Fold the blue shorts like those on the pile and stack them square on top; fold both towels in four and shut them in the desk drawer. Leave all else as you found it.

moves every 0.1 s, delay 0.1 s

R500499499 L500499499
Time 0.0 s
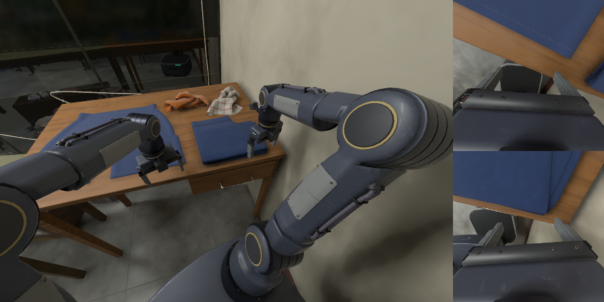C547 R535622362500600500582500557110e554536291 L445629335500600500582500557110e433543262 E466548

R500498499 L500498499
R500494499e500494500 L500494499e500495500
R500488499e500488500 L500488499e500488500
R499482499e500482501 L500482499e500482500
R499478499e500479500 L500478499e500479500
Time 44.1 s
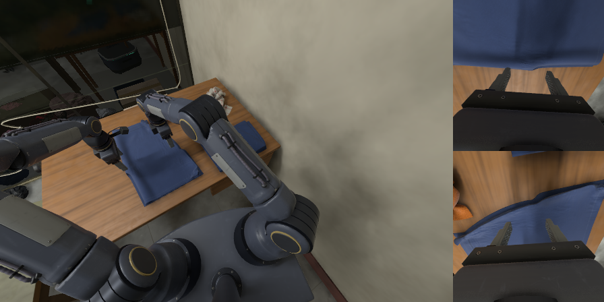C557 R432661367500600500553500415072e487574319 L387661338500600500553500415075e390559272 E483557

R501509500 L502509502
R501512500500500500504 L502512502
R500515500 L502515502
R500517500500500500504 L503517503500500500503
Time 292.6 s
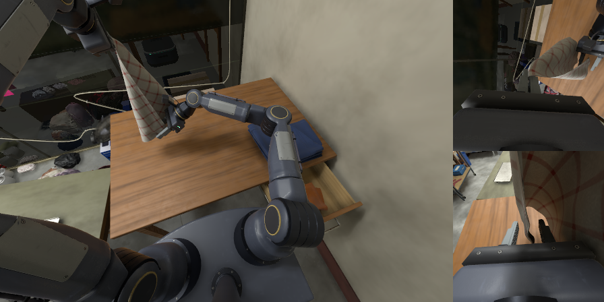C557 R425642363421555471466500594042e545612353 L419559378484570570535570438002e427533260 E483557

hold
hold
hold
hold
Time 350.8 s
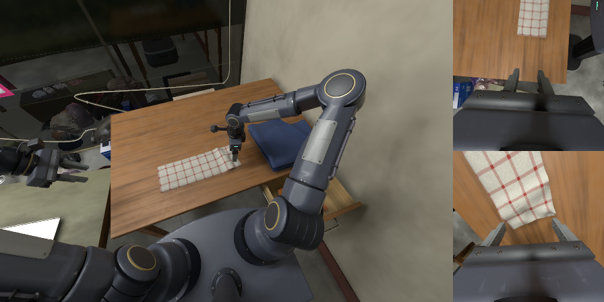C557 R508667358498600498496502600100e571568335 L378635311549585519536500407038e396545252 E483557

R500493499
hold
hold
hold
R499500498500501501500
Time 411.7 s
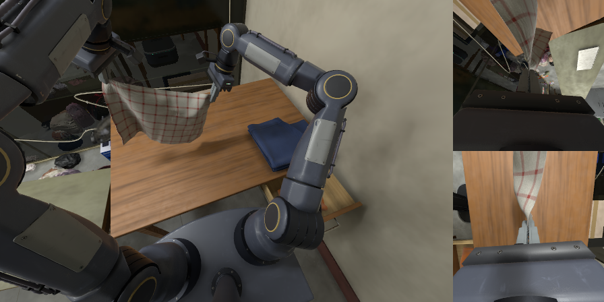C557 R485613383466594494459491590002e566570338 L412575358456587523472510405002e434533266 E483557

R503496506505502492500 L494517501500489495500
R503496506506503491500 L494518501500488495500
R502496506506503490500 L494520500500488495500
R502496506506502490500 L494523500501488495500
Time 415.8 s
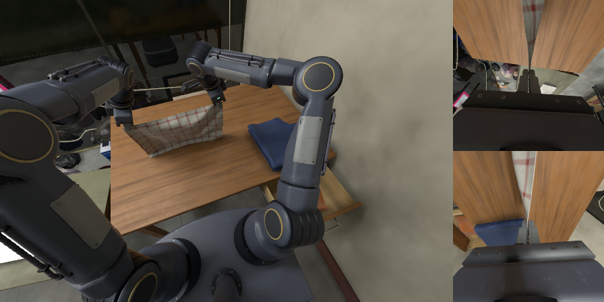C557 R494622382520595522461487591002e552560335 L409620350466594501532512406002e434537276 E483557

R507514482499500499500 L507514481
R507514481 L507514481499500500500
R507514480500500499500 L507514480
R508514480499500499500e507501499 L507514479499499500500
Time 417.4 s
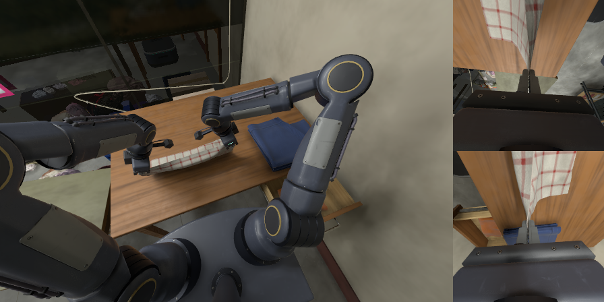C557 R507644349527595516463495593002e562556329 L422641316466594492534504406002e435532264 E483557

R508506480498501499500 L507507480498499500500
R506505483498501499500 L506506483498499500500
R505505486498501499500 L505504486498499499500
R504503490 L503503490
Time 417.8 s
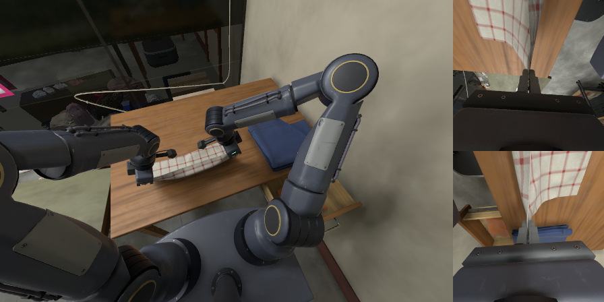C557 R510647340528595512464499593002e563555328 L425645308466593489535501406002e435532262 E483557

R502501493 L502502493499499500500
hold
hold
hold
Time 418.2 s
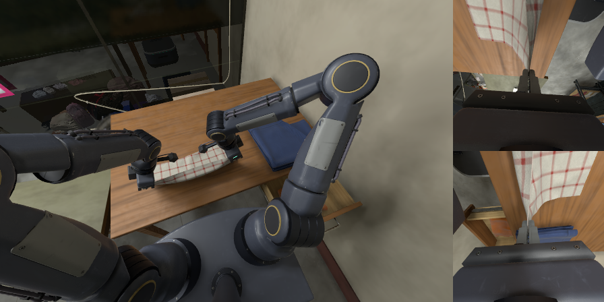C557 R511648337529595511464500593002e563555327 L426646305466593487536500407002e435532262 E483557

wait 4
R500498501 L500497501
R499495504 L499495503
R497491507 L497492507501501500500
R495488511501500501500 L495488510
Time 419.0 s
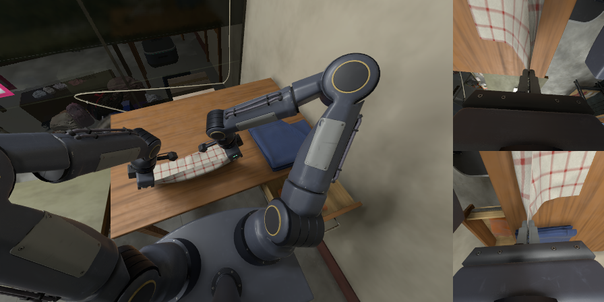C557 R511647338529595511464500593002e563555327 L426645306467593487536500407002e435532262 E483557

R494484514502499501500e502500499 L494484514502500500500
R494482516502499501500 L493483517502501501500
R493481519502499501500 L492481519502501501500
R492479521502500501500 L492480521502501501500
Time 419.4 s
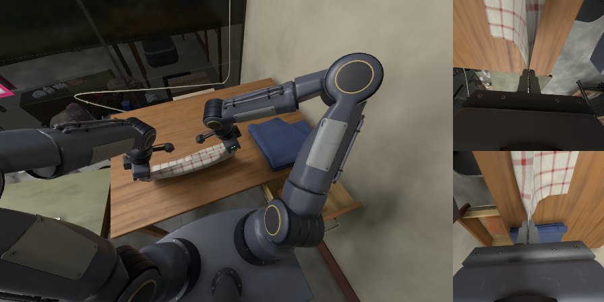C557 R508641345527595513463498593002e563554326 L423639312466593490535502406002e433531260 E483557

R491479522502500501500 L492479522503501500500
R491478524503499501500 L491478523503501500500
R491480523503499501500 L490480523503500501500e503500505
R491480523503499501500 L491481524503500501500e505501508
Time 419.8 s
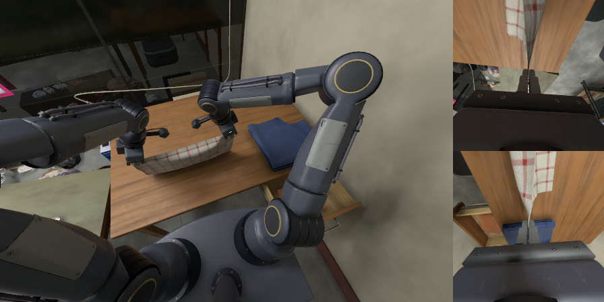C557 R505632355526595516462494592002e562553326 L419630322466594493533506406002e432532260 E483557

R492483522502499501500 L492483523502501501500
R491485521502500501500 L491485521502501501500
R491487522503500501500 L491487521502501500500
R492488522503499501500e493507508 L492489521503501500500
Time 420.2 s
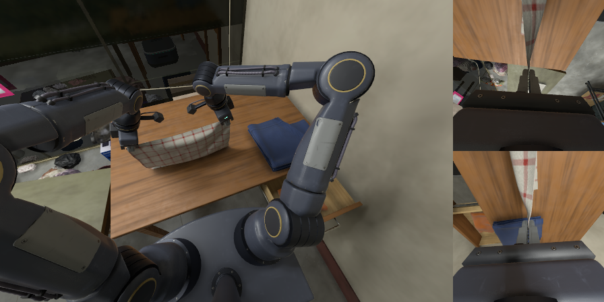C557 R501625365524595519462491592002e559554328 L415623332464593497533509406002e434532263 E483557

R491489524502499501500 L491489524503501501500
R490489525502499502500 L490489525502501501500
R490489526503499502500 L489489527503501501500
R489489527 L490489527
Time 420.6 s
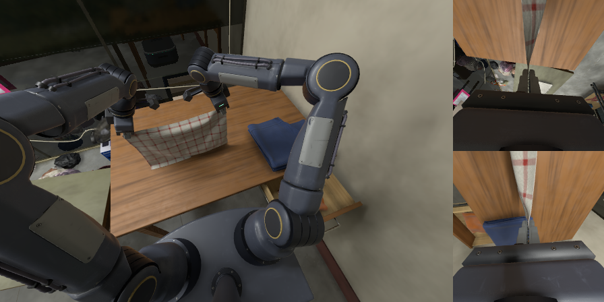C557 R497620375522595522461488591002e555557331 L411618342464593500531512406002e434534269 E483557

R490490527503500501500 L490490526503501500500
R489490527503499501500 L489490526503501500500
R491491524503499501500 L490491524503500501500
R492492521502500501500e488510509 L492492522502500501500
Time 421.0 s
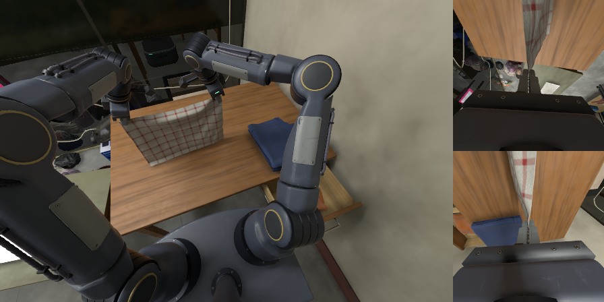C557 R492616387520595526460484590002e549560334 L407613354464593504530516406002e434538276 E483557

R493493519502500501500 L494493519502501500500
R494495516502500501500 L494494515502501500500
R495496511 L495496511
R497496506 L497497506501500501500
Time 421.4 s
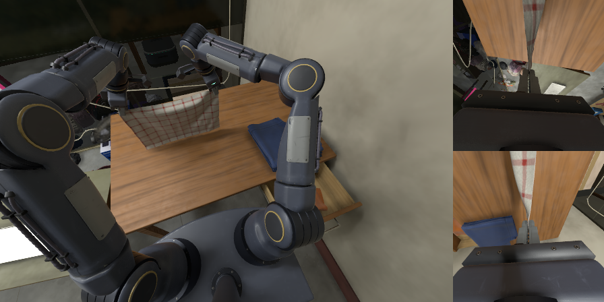C557 R489613396519594528460481590002e544563337 L403611363463593507529518406002e434541282 E483557

R499498502501499501500 L499498502
L500499500501500500500
L500499499
hold
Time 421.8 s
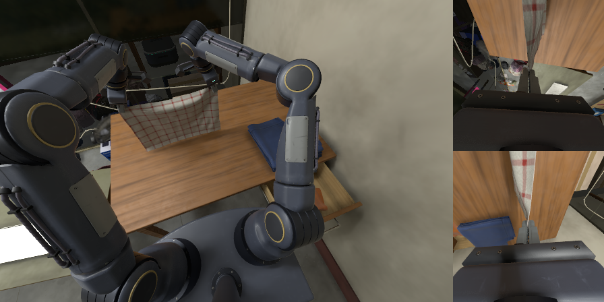C557 R488613398517594529459480589002e543563338 L403611365463592508529519406002e434542283 E483557

hold
hold
hold
hold
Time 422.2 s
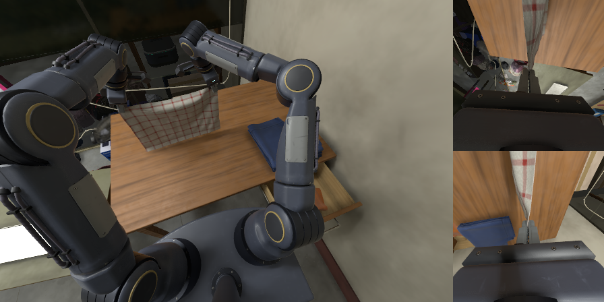C557 R488613398517594529459480589002e543563338 L402610365463593508529520406002e434542283 E483557

hold
hold
hold
hold
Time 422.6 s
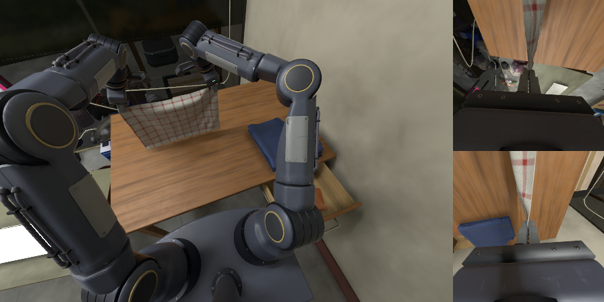C557 R488613398517594529459480589002e543563338 L403610365463593508529520406002e434542283 E483557

hold
hold
hold
hold
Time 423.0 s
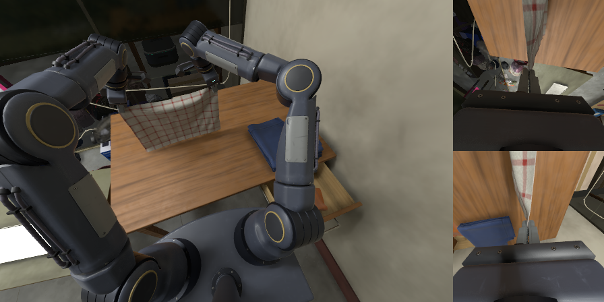C557 R488613398517594529459480589002e543563338 L403610365463593508529520406002e434542283 E483557

hold
hold
hold
hold
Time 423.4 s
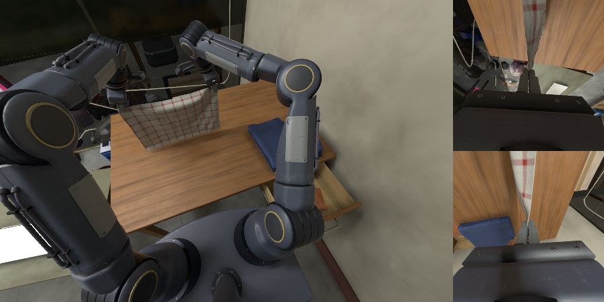C557 R488613398517594529459480589002e543563338 L403610365463593508529520406002e434542283 E483557

hold
hold
hold
hold
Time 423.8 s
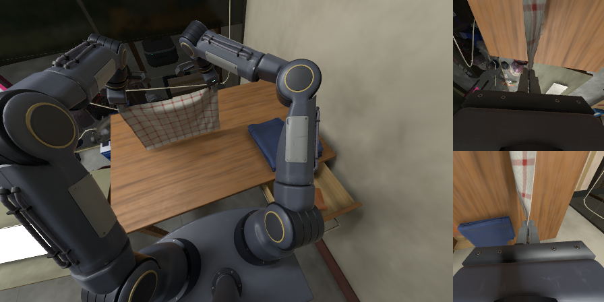C557 R488613398517594529459480589002e543563338 L403610365463593508529520406002e434542283 E483557

hold
hold
hold
R502499495 L502499495
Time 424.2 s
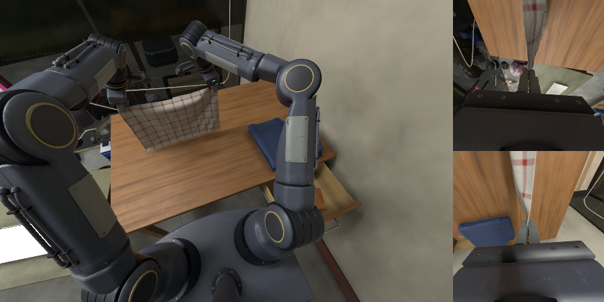C557 R488613398517594529459480589002e543563338 L403610365463593508529520406002e434542283 E483557

R504499490499501499500 L504499490499500500500
R506498484 L506499484499499500500
R508499479498501499500 L507499478498499499500
R510499472497501499500 L510499472497499499500
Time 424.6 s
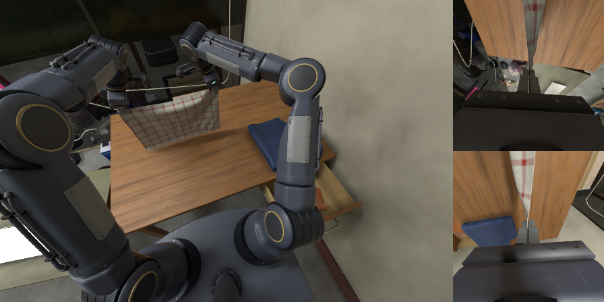C557 R489613394519594528460481590002e545562336 L404611361463593507529519406002e434540280 E483557

R512499467497501499500e517492491 L512499468497499499500
R514499464496501499500 L514499464496498498500
R514499463496501499500 L514499462496498498500
R514499461496501499500 L514499462496499499500
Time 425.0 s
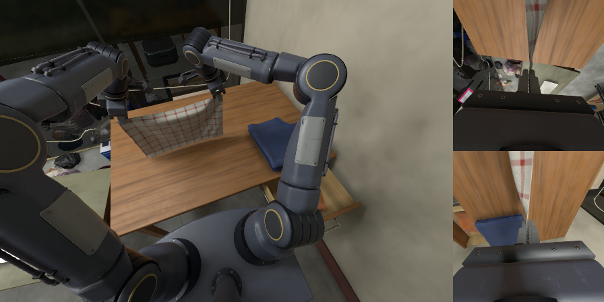C557 R494612381520595524461486591002e552557332 L409610348465594502531514406002e433535271 E483557

R514499461496502498500 L514500461496499499500
R514499465496502498500 L514500464496498498500
R513500466496501499500e513492488 L513499466496498498500e498494479
R511500470496501499500 L511499471497499499500
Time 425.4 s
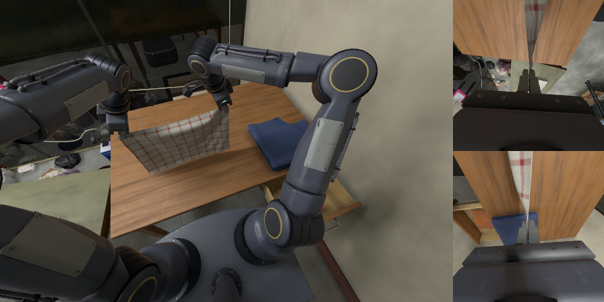C557 R500612366523596518462492592002e559551325 L415610333467594496533508406002e431532260 E483557

R509499476497501499500 L510500475498499499500
R506499482498501499500 L506500482498499499500
R504499488 L504499489
R502501496 L501501496
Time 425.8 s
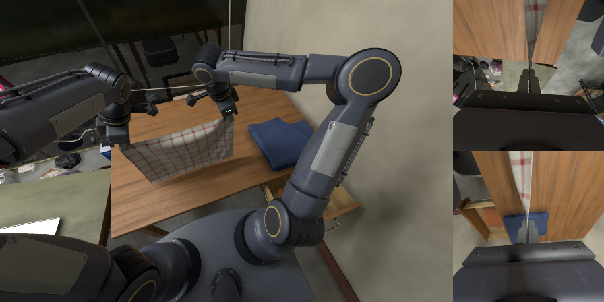C557 R504612355524596514463496593002e563548320 L419610322468594493535504406002e430530253 E483557

R499502502 L500502501
R497504506 L498504505
R497506508 L496506508
R496508510 L495508510
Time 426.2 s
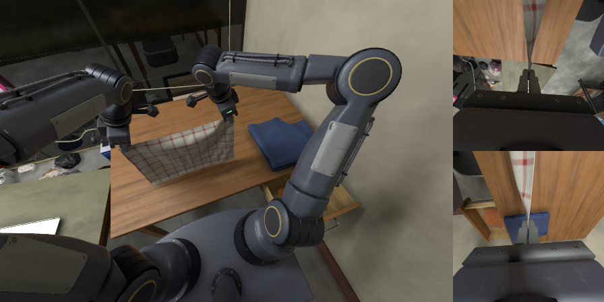C557 R504613356524596513463496593002e563549321 L419611323468594492535504406002e430530253 E483557

R495509511500500500500 L496509512500500500500
R495509512 L496509512
R496509512 L495509511
R496509512 L495509511
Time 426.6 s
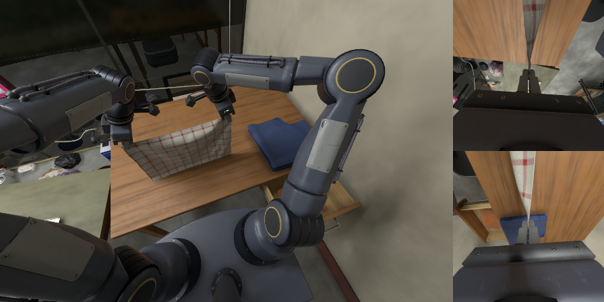C557 R502618360525596513463497593002e560552325 L417615328468594491535503406002e432532259 E483557

R495510511 L495510511
R495511511501500500500 L496511512
R495513512e495512513 L495512513501500501500
R495513513501500500500 L495514513
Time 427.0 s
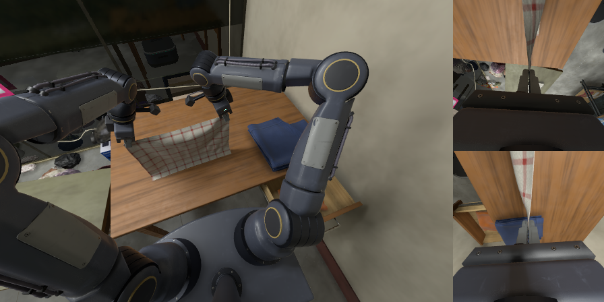C557 R500622366525596513463496593002e558555329 L415620333468594491535503406002e433533266 E483557

R495514514502500500500 L495514513501500501500
R494514513 L495514513
R495513513502499500500 L495514513502501501500
R495513514 L494514514
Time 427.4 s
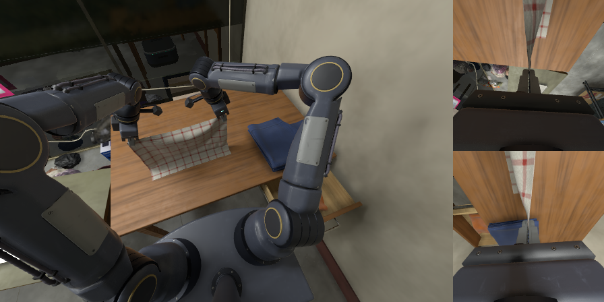C557 R498629372525596515463495593002e555560334 L413627339467594493535505406002e434536273 E483557

R494513514502500501500 L494512515502501501500
R494512515502500501500 L494512514
R494511514502499500500 L495511514502500501500
R494510515502499500500 L495510515502500501500
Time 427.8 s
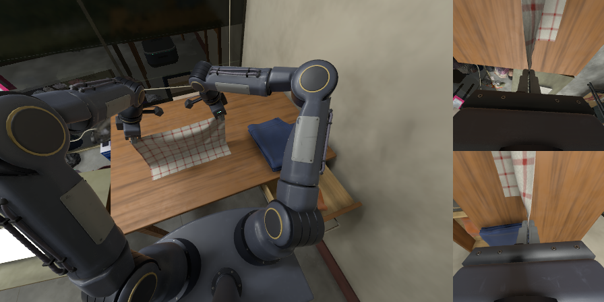C557 R495635379524595518462492592002e552564337 L410633346466594495533507406002e435540280 E483557

R494510516502500500500 L494509517502501501500
R493509518503500500500e491514509 L493510518502501501500
R492510519503499501500 L492510519502501501500
R492510521503499501500 L492509520503501502500
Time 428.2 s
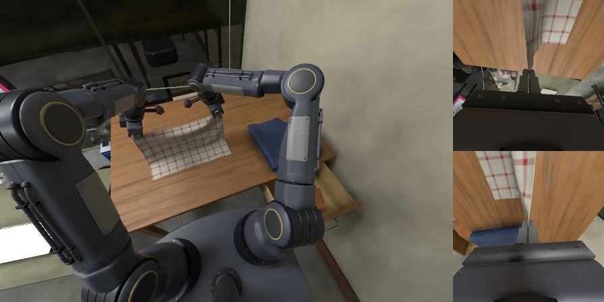C557 R492639386524595521462490592002e548569341 L407637353464593498532510406002e435544286 E483557

R492509521503499501500 L492509521503501502500e504513517
R492509520503499501500 L491509521503501502500
R493508520504499501500 L492508520503501501500
R493507518 L493507518503501501500
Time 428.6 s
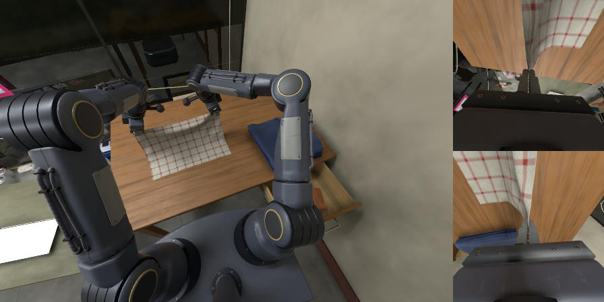C557 R489644395522594524460486591002e543574344 L403642363462592501531514406002e436549293 E483557

R493507517503499501500 L493507516503501501500
R494506514503499501500 L495506514502501501500
R496504512503499500500 L496504512502501501500
R497503508502500500500 L497502508
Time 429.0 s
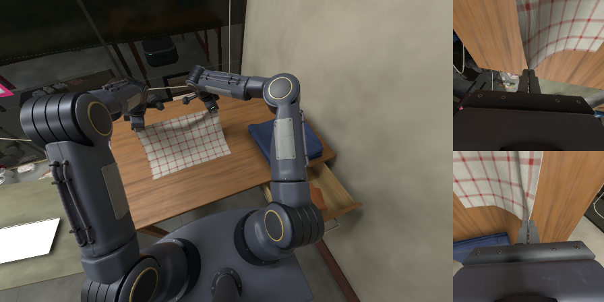C557 R486647403521594528459482589002e539578345 L401645370461592505529518406002e435554298 E483557

R498501505 L498501504501500501500
L499500502
hold
hold
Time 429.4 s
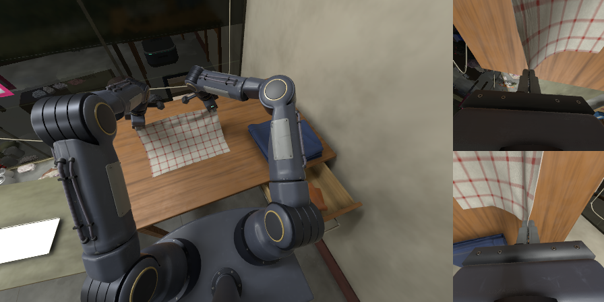C557 R485648406521593530459481589002e537579346 L400646373460591506528519406002e435556300 E483557

hold
hold
R501501497 L502501495
R502503493501499500500 L503504492501500500500
R504506489e509500500 L505506487
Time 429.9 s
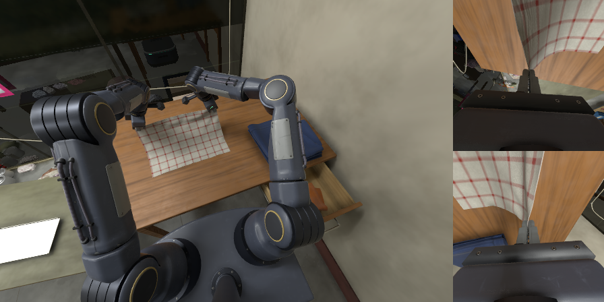C557 R485649405521593530459480589002e537579346 L400646372460591506529519406002e435556300 E483557

R506509485502500501500e513500500 L507509483501501500500
R507511483 L508511480
R508511482502499501500 L508512478501501501500
R507512482502499501500 L508512478502500501500
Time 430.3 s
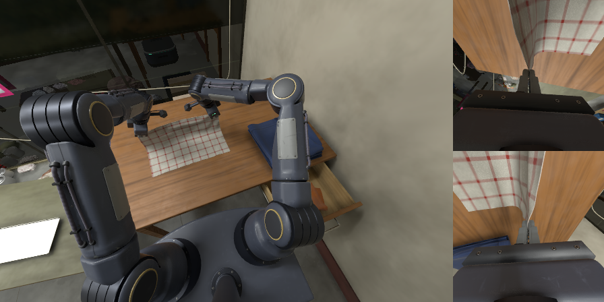C557 R487653399520592533458478588002e542578346 L403651365460591508527521406002e436552297 E483557

R507511483502500501500 L508511480
R506511483502499501500 L506511482501500501500
R506510485503499501500 L506510485502501501500
R506509485503499500500 L506509486502501501500
